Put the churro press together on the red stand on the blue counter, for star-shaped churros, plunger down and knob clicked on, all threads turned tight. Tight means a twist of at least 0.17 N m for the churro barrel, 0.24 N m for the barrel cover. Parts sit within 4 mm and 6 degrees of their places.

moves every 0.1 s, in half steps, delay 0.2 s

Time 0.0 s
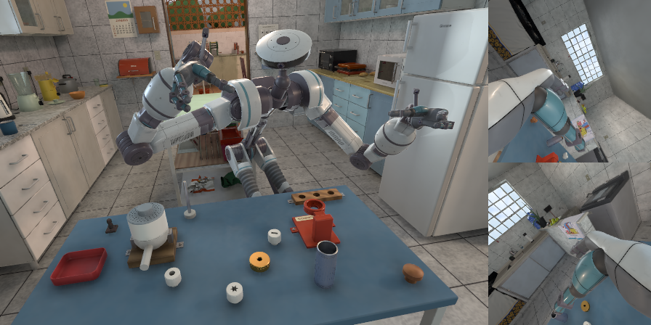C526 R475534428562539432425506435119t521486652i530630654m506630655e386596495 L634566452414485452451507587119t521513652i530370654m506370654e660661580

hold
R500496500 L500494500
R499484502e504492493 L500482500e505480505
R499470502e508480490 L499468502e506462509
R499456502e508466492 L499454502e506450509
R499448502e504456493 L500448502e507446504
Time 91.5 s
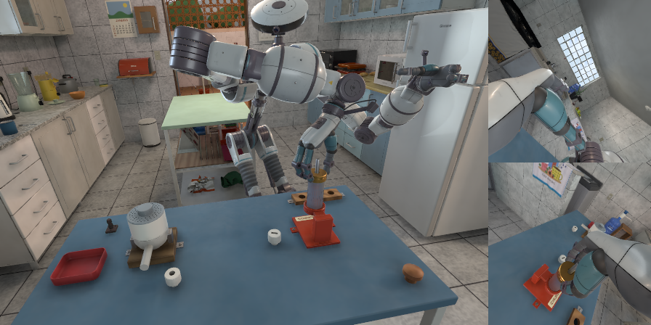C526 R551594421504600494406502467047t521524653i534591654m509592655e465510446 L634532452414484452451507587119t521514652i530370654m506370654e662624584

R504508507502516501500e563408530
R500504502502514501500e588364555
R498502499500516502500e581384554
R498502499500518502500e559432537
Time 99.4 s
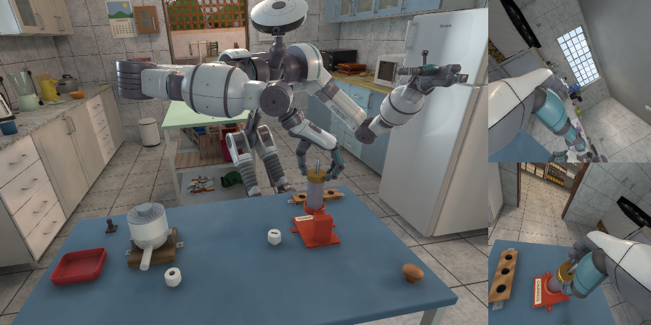C526 R550593421502600506591500458047t522524653i534591654m509591654e417527462 L634532452414484452451507587119t521514652i530370654m506370654e663624583

R500506500499568502500
R500506500499574502500
R500506500499580502500
R500506500500588502500e565480463
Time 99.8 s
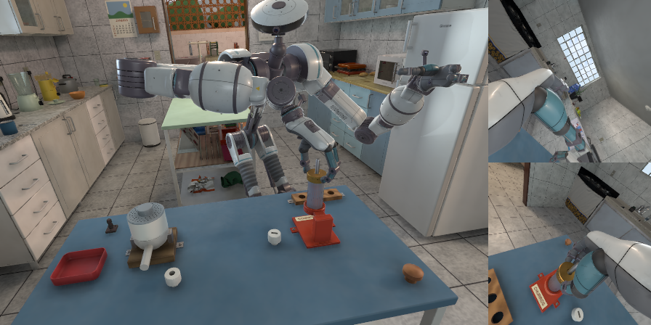C526 R550593421505600504561500420047t521524653i534591654m509591654e418526462 L634532452414484452451507587119t521514652i530370654m506370654e662624583

R500508500500598502500
R500508502499606504500e609472449
R500508500499610504500e623474449
R502508500499604506500e623478455
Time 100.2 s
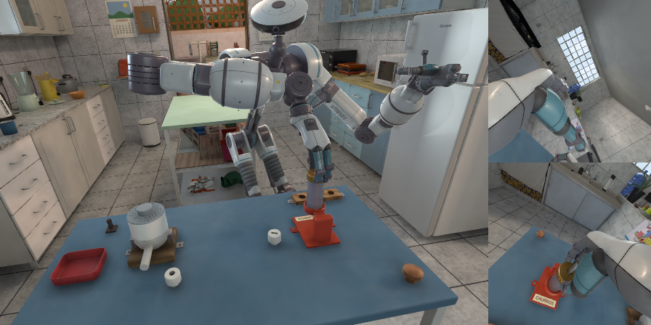C526 R550594421508600501500501400047t522524653i534591654m509591654e429523455 L633532452414484452451508587119t521514652i530370654m506370654e662623584

R500506500501588506500e603490467
R498506500501562504500
R498506500501532504500t509539489
Rt514539489
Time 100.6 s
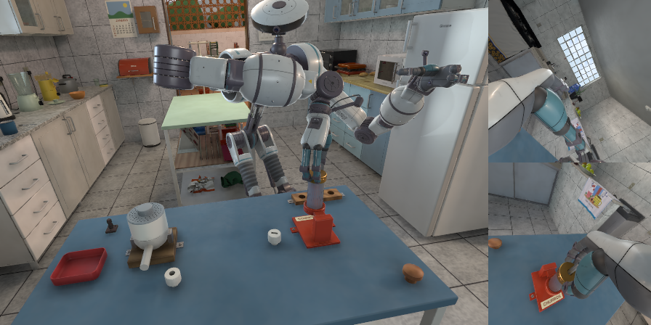C526 R551594421506600497442501419047t518524653i535591654m509592654e451519447 L634532452414484452451507587119t521514652i530370654m506370654e662624584

hold
Rt517539489
Rt510522496i498490498m498489497
R494504501500500502500t500502500i500499500m500499500
R494504501500496500500t499500500i500501500m500501500
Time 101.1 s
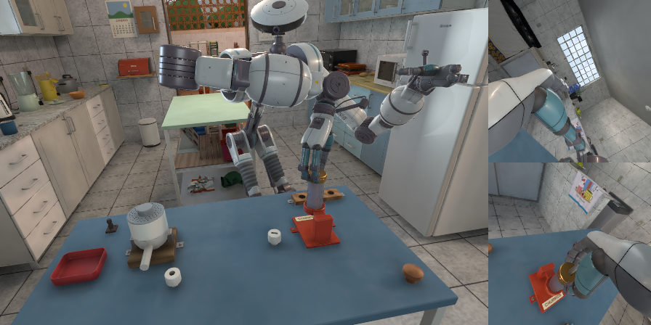C526 R551594421505600496432500426046t513525652i535590654m510592654e455519446 L634532452414484452451507587119t521514652i530370654m506370654e662624584

R496502501502494500500t499500500
R496502501502492501500t499500500i499501500m500501500
R498500500500492502500m500501500
R498498500500492500500t499497499i500504500m500505500
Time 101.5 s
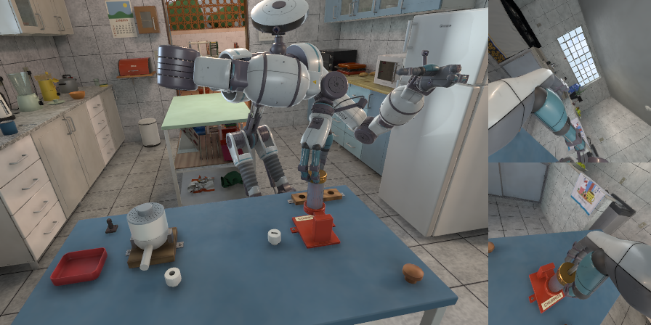C526 R551594421505600496435500424050t513522653i536592654m510594654e453519446 L634532452414484452451507587119t521514652i530370654m506370654e662624584

R500498500500490500500t504493500i499509500m500508500
R500494500500484500500t507490500i499512500m499509500
R500488500500472500500t507494501i499506500m499505500e474492511
R500478500500454500500t505498501e449490519
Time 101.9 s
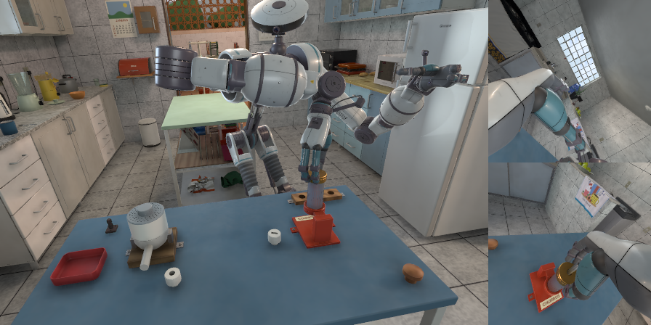C526 R550594421505600497440500420057t513519652i535596655m510598654e452519446 L634532452414484452451507587119t521514652i530370654m506370654e662624584

R498468500500434500500m499499500e427494528
R498462499500420498500e406504537
R498460499501416498500t501501500e403506542
R498460499501416498500e410516543
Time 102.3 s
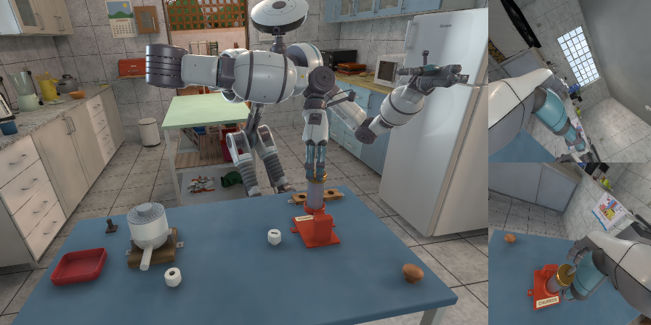C526 R551590421505600498461500408069t520513653i534602655m509603654e443518450 L634532452414484452451507587119t521514652i530370654m506370654e662624584

R500460498501414498500e416516543
R500464500501422498500e433516537
R500468498501438496500e451512528
R503476495500458498500
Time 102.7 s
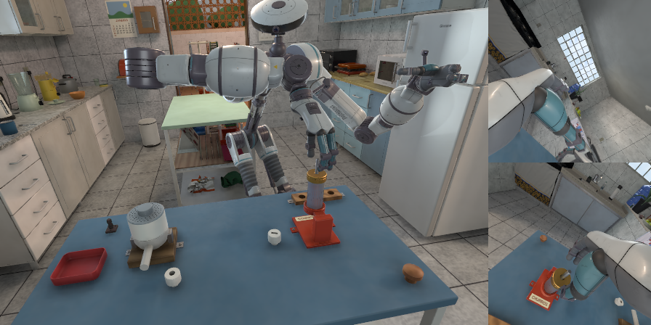C526 R550581421504600502527501404067t521514653i534602655m509602654e425520458 L634532452414484452451507587119t521514652i530370654m506370654e662624584

R510478489497480503500
R524472480494494508500
R541456465489498515500
R554446452487498522500e584446465
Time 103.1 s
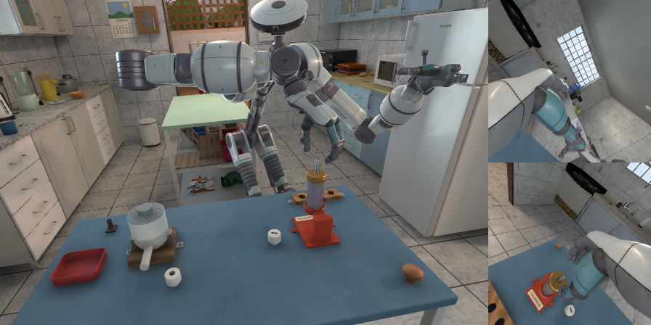C526 R551576420503600502557500418067t521514653i534602655m509602654e420520461 L633532452414484452451507587119t521514652i530370654m506370654e662623584

R564442441483498525500e603438465
R570452433483498523500e609444467
R575466428482496521500e612454470
R576486424484496518500e613468472
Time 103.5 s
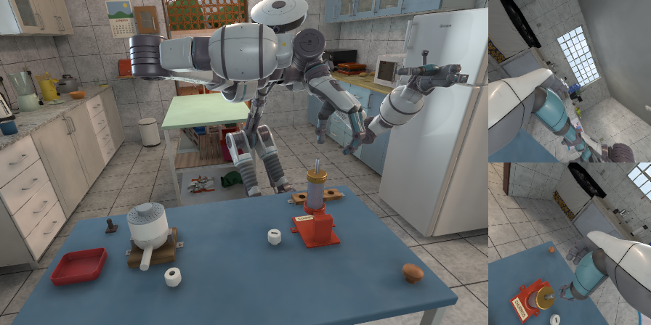C526 R560565411489599493558501418067t521514653i534602655m509602654e436511455 L634532452414484452451507587119t521514652i530370654m506370654e662624584

R576510422487498515500e609488473
R572532425489498513500e601504475
R567550428490496509500e589516478
R560566436e577528479
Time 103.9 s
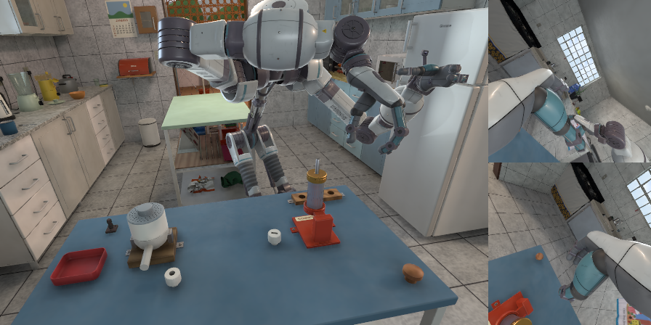C526 R575561395476596484559501420067t521514653i534602655m509602654e459504449 L634532452414484452451507587119t521514652i530370654m506370654e662624584

R552580442498496500500e565542480
R545590448499496496500e553550481
R538600454502496493500e539560482
R533602459505496488500e529560485
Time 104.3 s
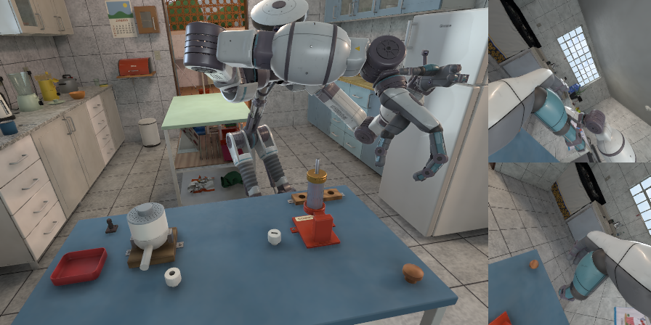C526 R588573381472594480561501421067t521514653i534602655m509602654e476509444 L634532452414484452451507587119t521514652i530370654m506370654e662623584

R526610465509496485500e519566485
R521608468510498483500e510568489
R516610473514498480500e503574489 Le498502499
R511608479515498478500e496572493
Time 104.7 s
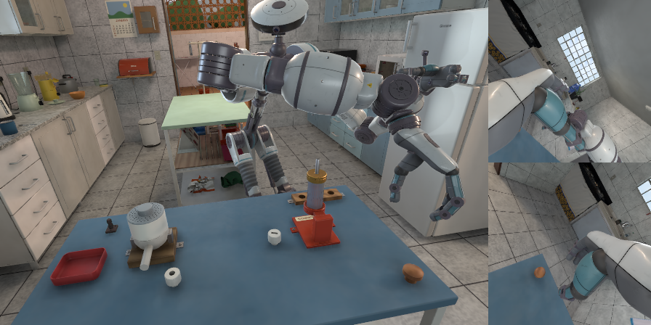C526 R595591374477596483563501422067t521514653i534602655m509602654e484521441 L634532452414484452451507587119t521514652i530370654m506370654e662623584

R506606484516498480500
R506580484512498481500
R502570491511498485500
R501552496508498490500
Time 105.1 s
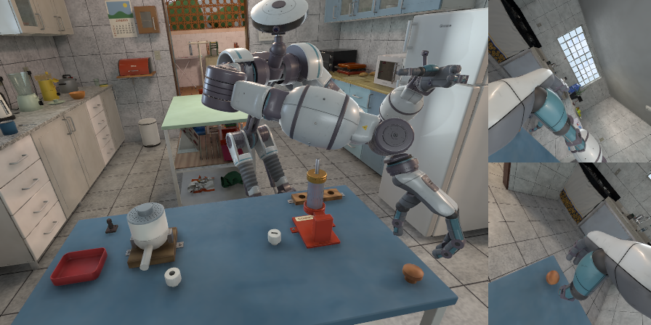C526 R599615368491599494564501423067t521514653i534602655m509602654e485535440 L634532452414484452451507587119t521514652i530370654m506370654e662623584

R501532496504500493500
R500518498
hold
hold
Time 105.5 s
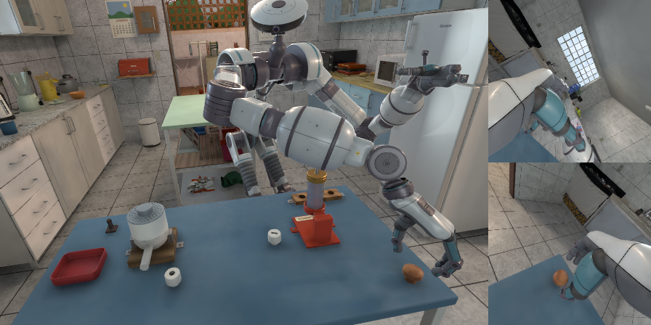C526 R600626367499600500565501424067t521514653i534602655m509602654e485544439 L634532452414484452451507587119t521514652i530370654m506370654e662623584

hold
hold
R500508500t500503500i499497500m500497500
R500516502t500505500i499495500m500495500e504502499
R500530502i500495500e508510498
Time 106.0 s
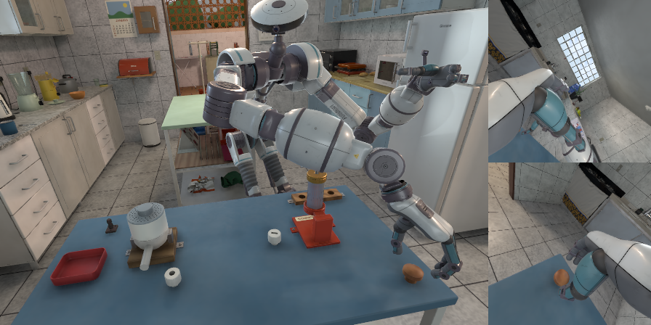C526 R600627367500600500565500424067t521514653i534602655m509602654e484545439 L634532452414484452451507587119t521514652i530370654m506370654e662623584

R500536500t500504500i500495500m500495500e506514501
R500538500t500504500i500495500m500496500e506518501
R500530500t500504500e504516501
R499526502t500508499i500496499m500496499e500512502
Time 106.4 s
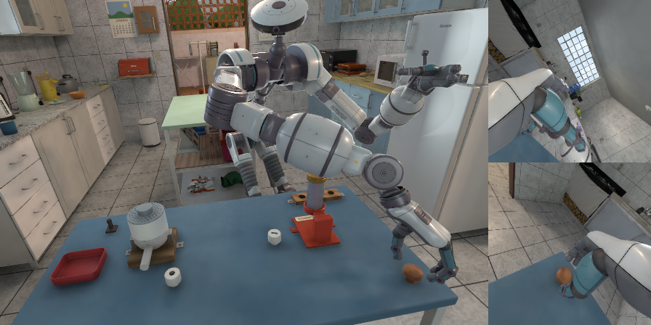C526 R600633367499600500565500424058t522519653i534597655m509597654e485547439 L634532452414484452451507587119t521514652i530370654m506370654e662624583

R500512500t499500500i500499500m500499500
R502504500t500503500i500498500m500498500
Rt500498501i500501501m500501501
Rt500499500i500501500
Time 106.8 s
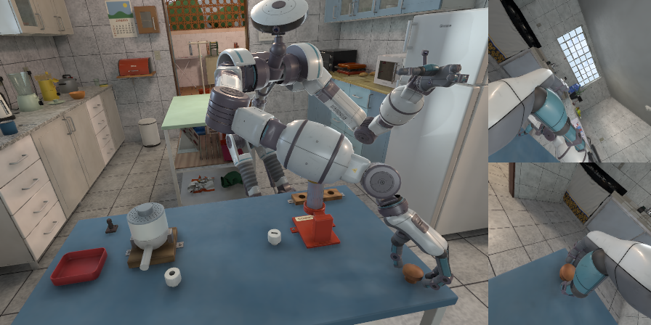C526 R600637367500600500565500424047t522525653i533592654m509592654e486549439 L634532452414484452451507587119t521514652i530370654m506370654e662624583

hold
Rt500503500i500498500m500498500
Rt500506500i500495500m500495500
Rm500495500
Rt500505500i500495500m500495500
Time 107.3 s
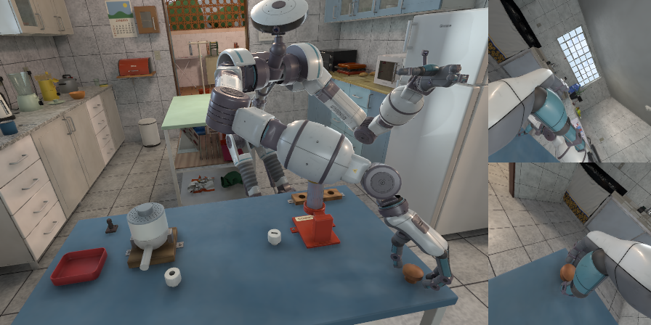C526 R600638367500600500565500424048t521524653i533592655m509592655e486549440 L634532452414484452451507587119t521514652i530370654m506370654e662624583

Rt500504500i500495500m500495500
Rt500500499i500499500m500499500
Rt501514497i499494499m500494498
Rt503529492i499488497m500488495
R500498500t504539487i498482495m499482493
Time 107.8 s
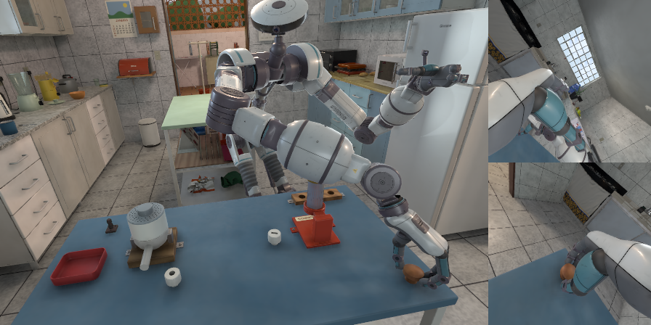C526 R600637367500600500565500424039t521528654i534587655m509587655e486549440 L634532452414484452451507587119t521514652i530370654m506370654e662624583

R500486500
R498468500500504500500t503537487i498480494m499481493
R497442503500510500500
R496418507500516500500e484450500
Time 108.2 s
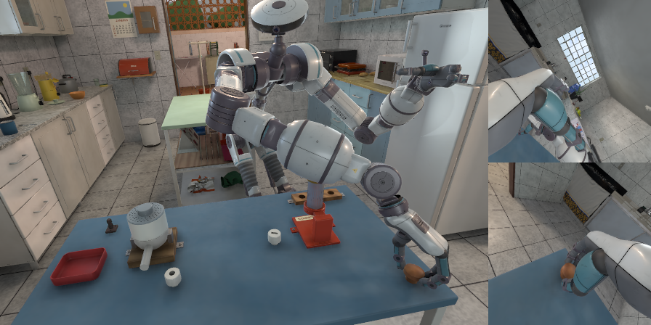C526 R600637367500600500565500424035t522531653i534587655m508587654e486549439 L634532452414484452451507587119t521514652i530370654m506370654e662624583

R492400510500524500500e484440500
R487390514500530500500e480432503
R482390519500532500500e480438503
R477392524500534502500e479434507
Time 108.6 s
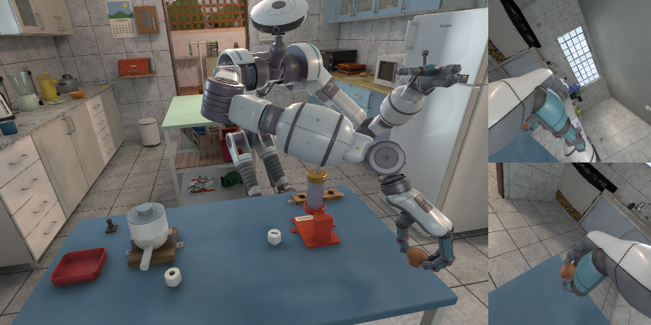C526 R600624368500600499558499419035t521531653i535586654m508586654e483540439 L634532452414484452451507587119t521514652i530370654m506370654e662624583

R467400535502534501500e475438508 Le499496502
R462398540502534501500e469438510
R455412550502534501500e466448511 Le502502501
R451414553500534502500e462450513
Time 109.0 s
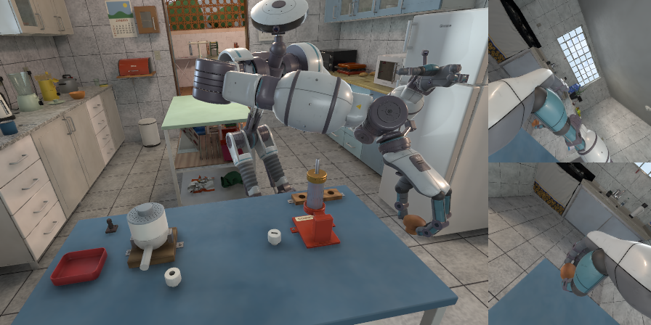C526 R595598373501600499535499406035t521531653i535586654m508587654e478526441 L634532452414484452451508587119t521514652i530370654m506370654e662623584

R443424561500534502500e456454515
R438434567503534503500e457454517
R433440572503534503500e457460517
R428456577503534503500e455468517
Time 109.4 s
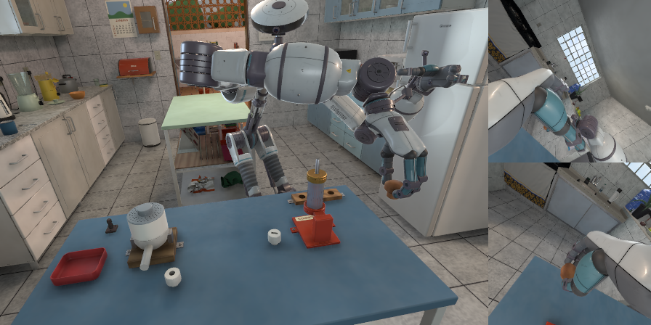C526 R584581385501600499511499401035t521531653i535586654m508586654e469517443 L634533452414484452451507587119t521514652i530370654m506370654e662624584

R427464580502534501500e453474518
R425474580503534503500e455478517
R425488580503534503500e456488515
R427498580503532503500e460492514
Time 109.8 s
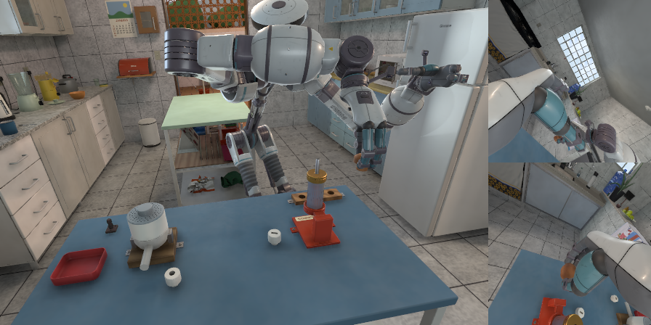C526 R570571400501600499487499401035t521531653i535586654m508586654e458509447 L634532452414484452451507587119t521514652i530370654m506370654e662624584

R435510570503528503500e466500511
R448516556503522503500e475500508
R468518537503516503500
R482516521
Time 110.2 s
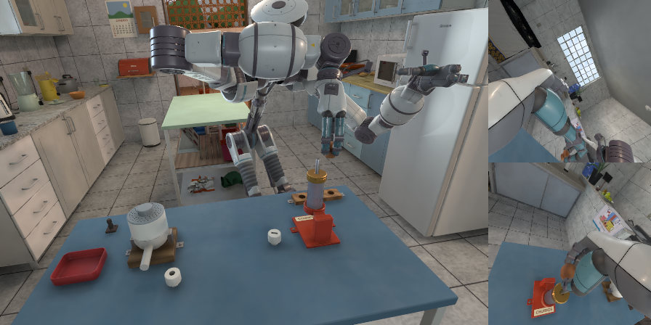C526 R555570416501600499465499406035t521531653i535586654m508586654e449508450 L634532452414484452451507587119t521514652i530370654m506370654e662624584

R494512508
R496506501502502501500
hold
R500500500
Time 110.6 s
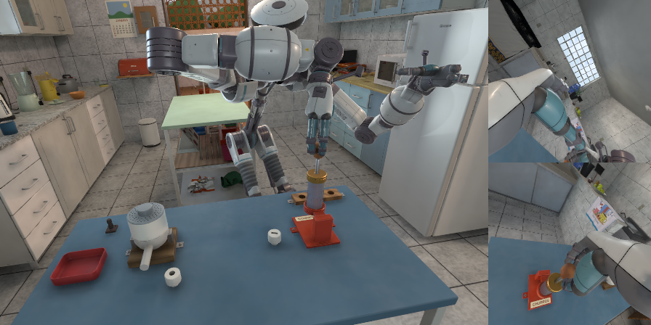C526 R550572421500600499459499409035t521531653i535586654m508586654e447509451 L634532452414484452451507587119t521514652i530370654m506370654e662624584

hold
R502502501
R503506503
R501510504498500499500
R500514502
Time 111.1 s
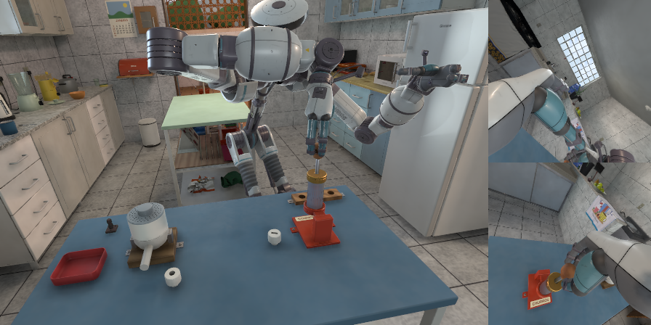C526 R550573421500600500458500409035t521531653i535586654m508586654e447509451 L634532452414484452451507587119t521514652i530370654m506370654e662624584

R500516502
R500516502
R500516500
R500514500
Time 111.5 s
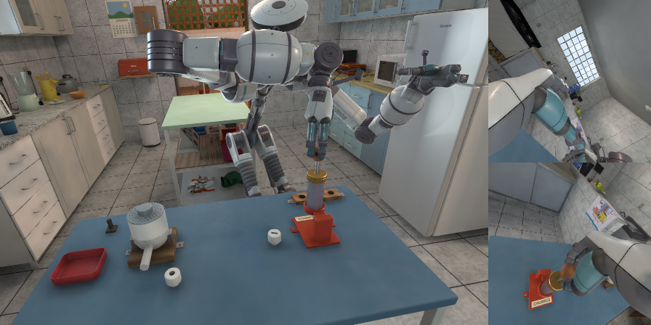C526 R551575422500600499458499409035t521531653i535586654m508586654e448510450 L634532452414484452451507587119t521514652i530370654m506370654e662624584

R500512500t505536487i496480494m500481493
R500508500
hold
hold
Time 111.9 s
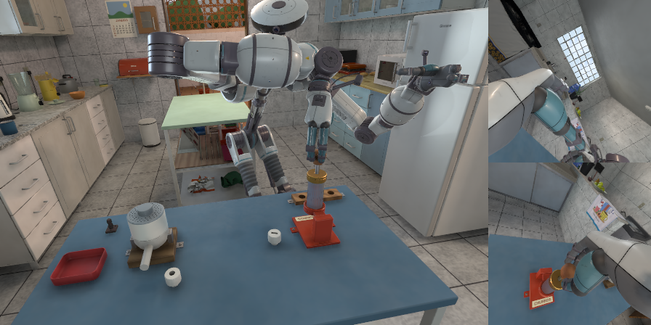C526 R551578422501600499458499409035t521531653i534586654m508586654e448511450 L634532452414484452451507587119t521514652i530370654m506370654e662624584

R500508500
R500510500
R500516500
R500522500
R500524500
R500526500t503537487i498481495
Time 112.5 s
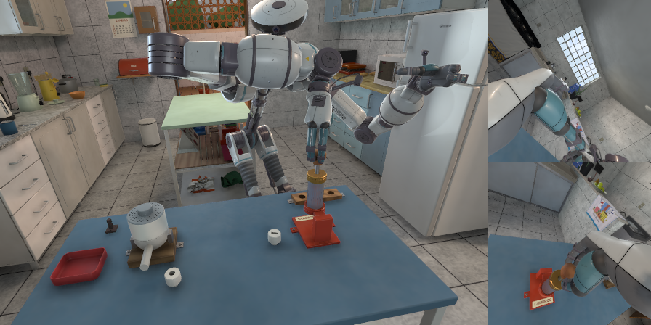C526 R551578422501600498458499409035t522531653i533586654m509586654e448512449 L634532452414484452451507587119t521514652i530370654m506370654e662624584

hold
hold
R500516500e500498500
R500502500e500492502
R500480500e499486504
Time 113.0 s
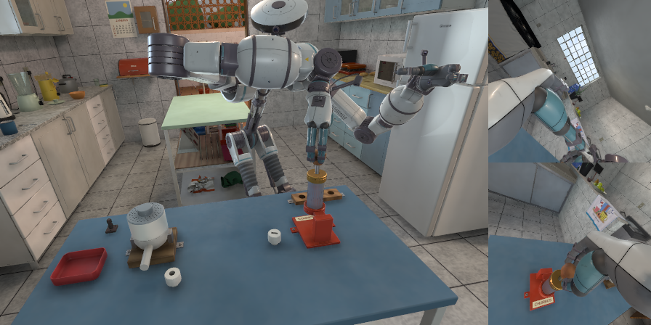C526 R551578422501600498458499409035t522531653i534586654m509586654e448512449 L633532452414484452451507587119t521514652i530370654m506370654e662624584

R500460500e498480507
R500452500
R500462502
R500478502
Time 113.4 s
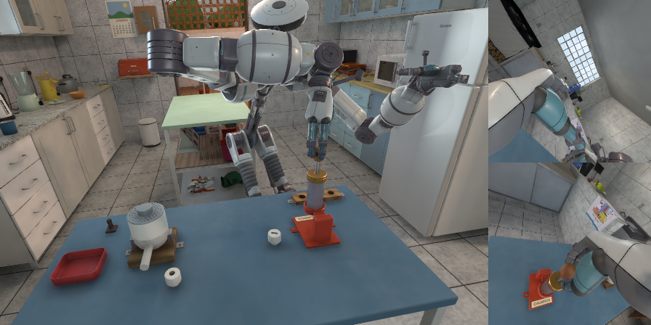C526 R551575421500600499458499409035t522531653i534586654m509586654e447509450 L634532451414484452451507587119t521514652i530370654m506370654e662624584

hold
hold
hold
hold
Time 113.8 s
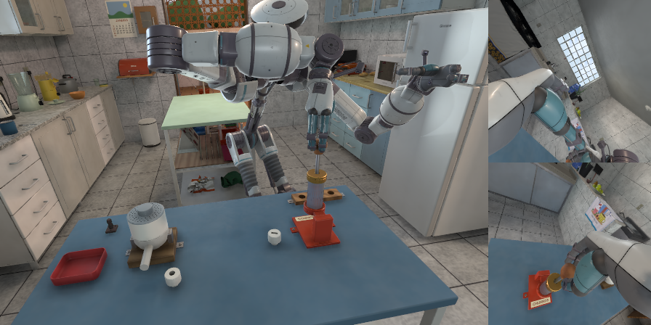C526 R551570422500600499458499409035t522531653i534586654m509586654e447507451 L634532452414484452451507587119t521514652i530370654m506370654e662623584

R500506500
R500516500
R500526500
R500530500
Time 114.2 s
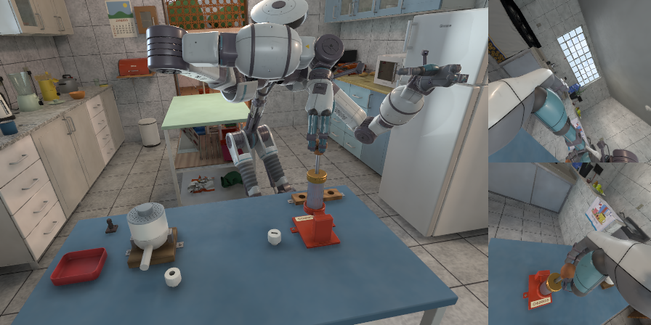C526 R551571422500600499458499409035t522531653i534586654m509586654e447508451 L634532452414484452451507587119t521514652i530370654m506370654e662623584

R500530500
R498526500
R498520500
R500512500
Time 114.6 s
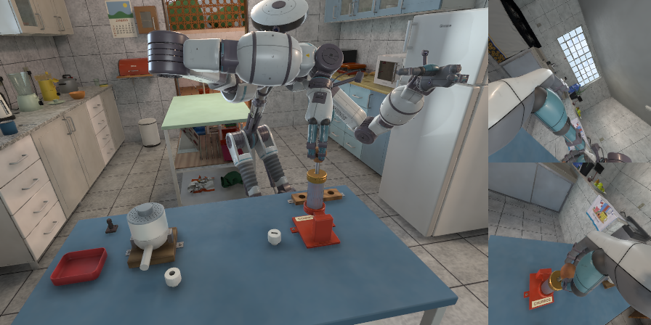C526 R551577422500600499458499409035t522531653i534586654m509586654e448511450 L634532452414484452451507587119t521514652i530370654m506370654e662623584

R500506500
R500506500
hold
hold
Rt502519495i499490498m500490497
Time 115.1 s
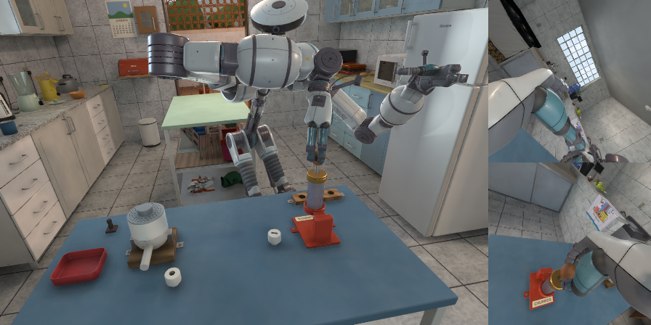C526 R551578422501600499458499409035t522531653i534586654m509586654e448512450 L634532452414484452451507587119t521514652i530370654m506370654e662623584

R500504500t501500500i500499500m500499500
Rt500499500i500501500m500501500
R500502500
Rt500501500i500501500m500501500
R500500500t500500499i500501500m500501500
R500498500t500496500i500505500m500505500e500492502
R500496500t500491500i499510500m500510500
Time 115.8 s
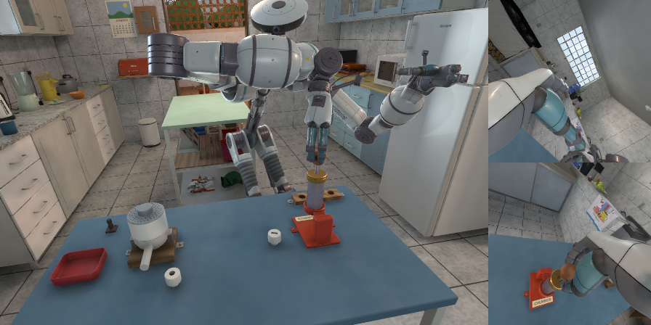C526 R551578422501600499458499409039t522528653i534588655m509588654e448512449 L634532452414484452451507587119t521514652i530370654m506370654e662623584

R500488500t499488501i499512500m500512500
R500480500t499488500i500511500m500511500
R498460500500500502500t500490500i500510500m500510500
R493444506501500504500t500490500i500510500m500510500
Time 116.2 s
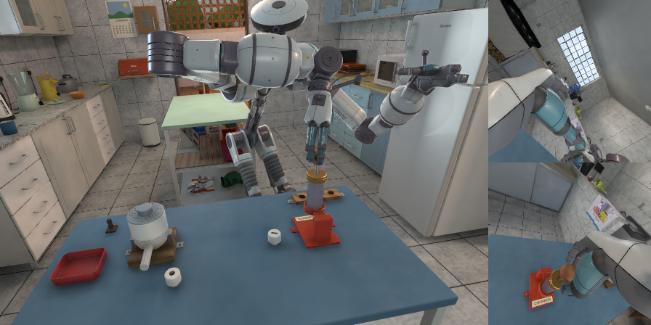C526 R551577422500600499458499409056t522521653i534597655m509597655e448511450 L634532452414484452451507587119t521514652i530370654m506370654e662623584

R479436515504500509500t500489500i500511500m500511500e493466514
R465438525508500515500t500489500i500511500m500511500e490462517
R455440534509500520500t500490500i500510500m500510500
R448442540512500524500t500493500i500505500m500505500
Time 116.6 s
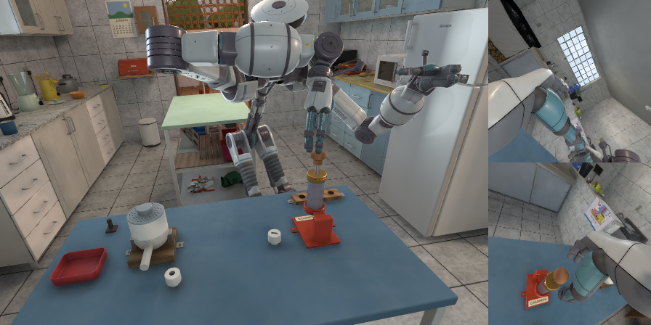C526 R549567423497600500458499409081t521508653i534610655m509610655e447506451 L634532452414484452451507587119t521514652i530370654m506370654e662624584

R446448540513500526500i500501500e492462518
R449452537512500526500e494442526
R462462530509500520500e499438529
R476474520505500513500e500450525
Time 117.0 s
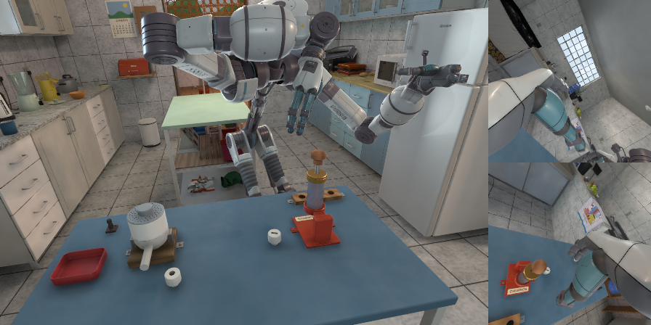C526 R538555431483598508458499409100t521498653i534619655m509618655e444499455 L634532452414484452451507587119t521514652i530370654m506370654e662624584

R488490509504500507500e501472514
R496496501e501490504
hold
hold
